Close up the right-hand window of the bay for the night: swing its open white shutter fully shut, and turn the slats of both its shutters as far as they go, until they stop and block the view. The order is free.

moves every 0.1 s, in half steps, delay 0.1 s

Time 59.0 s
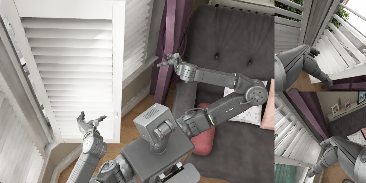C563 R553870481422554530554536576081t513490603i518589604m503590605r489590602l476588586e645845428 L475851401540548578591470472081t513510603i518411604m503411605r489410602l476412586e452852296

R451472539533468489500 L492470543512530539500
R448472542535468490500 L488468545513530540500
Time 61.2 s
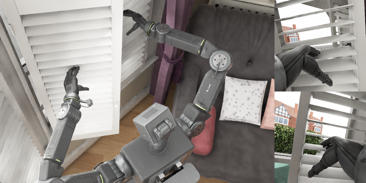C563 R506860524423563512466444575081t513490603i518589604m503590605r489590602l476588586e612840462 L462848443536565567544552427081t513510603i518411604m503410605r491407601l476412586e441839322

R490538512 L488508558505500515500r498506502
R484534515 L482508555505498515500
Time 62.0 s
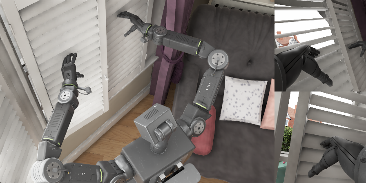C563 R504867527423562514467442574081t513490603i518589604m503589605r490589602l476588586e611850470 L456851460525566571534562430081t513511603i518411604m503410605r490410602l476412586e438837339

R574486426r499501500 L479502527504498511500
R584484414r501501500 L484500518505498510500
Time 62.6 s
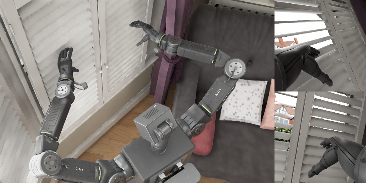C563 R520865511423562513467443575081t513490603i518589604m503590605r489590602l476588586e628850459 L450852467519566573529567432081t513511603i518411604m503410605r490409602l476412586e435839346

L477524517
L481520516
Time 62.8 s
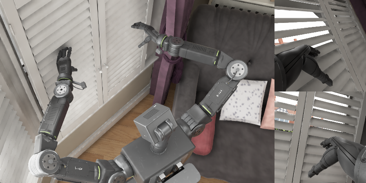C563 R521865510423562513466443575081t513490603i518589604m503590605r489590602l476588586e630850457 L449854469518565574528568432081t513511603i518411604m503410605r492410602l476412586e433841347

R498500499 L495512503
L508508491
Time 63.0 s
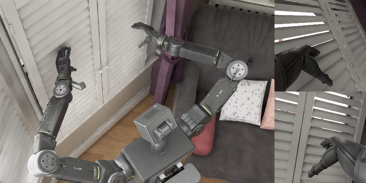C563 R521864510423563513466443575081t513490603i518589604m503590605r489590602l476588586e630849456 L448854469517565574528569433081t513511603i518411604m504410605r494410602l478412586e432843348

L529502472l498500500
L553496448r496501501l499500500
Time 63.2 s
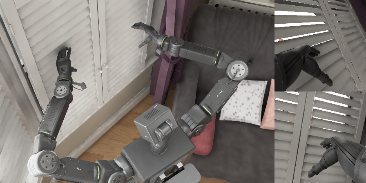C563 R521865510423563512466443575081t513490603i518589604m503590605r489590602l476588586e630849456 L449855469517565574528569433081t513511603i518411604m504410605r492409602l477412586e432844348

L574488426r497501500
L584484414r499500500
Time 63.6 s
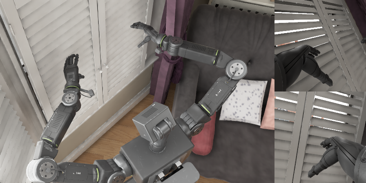C563 R520865510423563512466443575081t513490603i518589604m503590605r489590602l476588586e631849456 L459854458517565574529568433081t513511603i518411604m503410605r488410602l476413586e433843340

L537496466r501500500
hold
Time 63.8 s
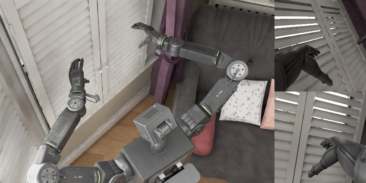C563 R521864509423563512466443575081t513490603i518589604m503590605r489590602l476588586e631849456 L464853453517565574529568433081t513511603i518411604m503410605r490410602l477414587e434843337

L505500494
hold
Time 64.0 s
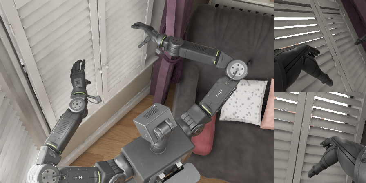C563 R521865510423563512466443575081t513490603i518589604m503590605r489590602l476588586e630849456 L465853453518565573529568433081t513511603i518411604m503410605r490410602l477415587e434842335

hold
hold
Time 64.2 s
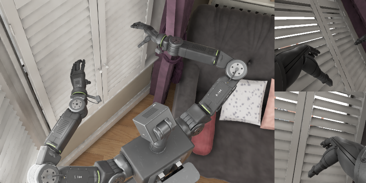C563 R520865510423563512466443575081t513490603i518589604m503590605r489590602l476588586e630849456 L465853453518566573529568432081t513511603i518411604m503410605r490410602l477415587e434842335

hold
hold
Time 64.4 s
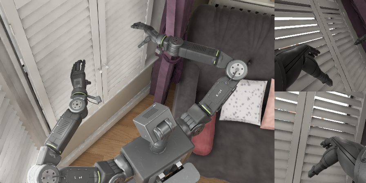C563 R521865510423563512466443575081t513490603i518589604m503590605r489590602l476588586e630849456 L465853452518566573529568432081t513511603i518411604m503410605r490410602l477415587e434842335

R501498498 L501500498
R501498496 L501498496
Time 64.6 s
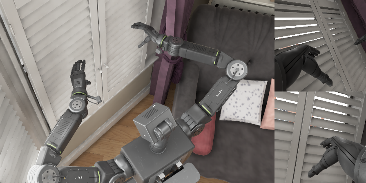C563 R521865510423563512466443575081t513490603i518589604m503590605r489590602l476588586e630849456 L465853452518566573529568432081t513511603i518411604m503410605r490410602l477415587e434842335

hold
hold
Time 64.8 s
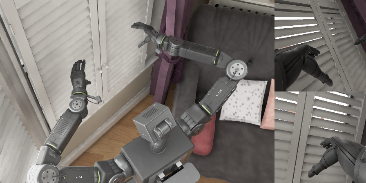C563 R521865510423563512466443575081t513490603i518589604m503590605r489590602l476588586e630849456 L465853452518566573529568432081t513511603i518411604m503410605r490410602l477415587e434842335

hold
hold
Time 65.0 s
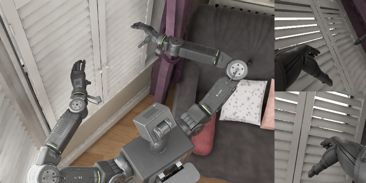C563 R521865510423563512466443575081t513490603i518589604m503590605r489590602l476588586e631849456 L465853452518566573529568432081t513511603i518411604m503410605r490410602l477415587e434842335

R501498498
hold
hold
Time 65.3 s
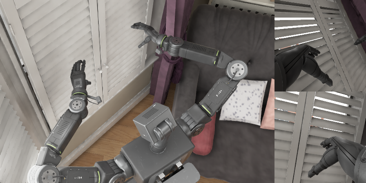C563 R521865510423563512466443575081t513490603i518589604m503590605r489590602l476588586e631849456 L465853452518566573529568432081t513511603i518411604m503410605r490410602l477415587e434842335

hold
hold
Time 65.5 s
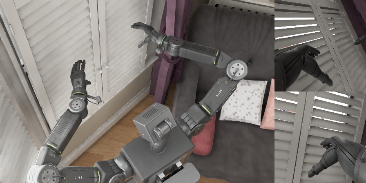C563 R521865510423563512466443575081t513490603i518589604m503590605r489590602l476588586e631849456 L465853452518566573529568432081t513511603i518411604m503410605r490410602l477415587e434842335

hold
hold
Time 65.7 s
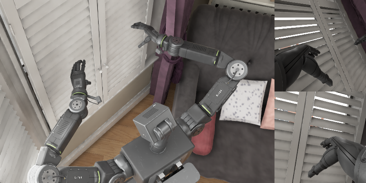C563 R521865510423563512466443575081t513490603i518589604m503590605r489590602l476588586e631849456 L465853452518566573529568432081t513511603i518411604m503410605r490410602l477415587e434842335

hold
hold
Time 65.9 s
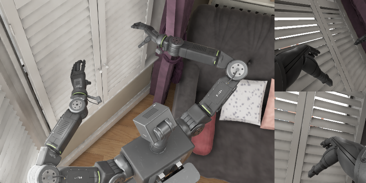C563 R521865510423563512466443575081t513490603i518589604m503590605r489590602l476588586e631849456 L465853452518566573529568432081t513511603i518411604m503410605r490410602l477415587e434842335

hold
hold
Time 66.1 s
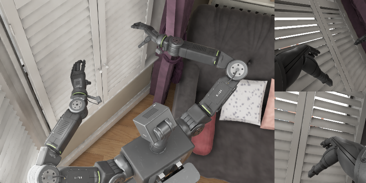C563 R521865510423563512466443575081t513490603i518589604m503590605r489590602l476588586e631849456 L465853452518566573529568432081t513511603i518411604m503410605r490410602l477415587e434842335

done
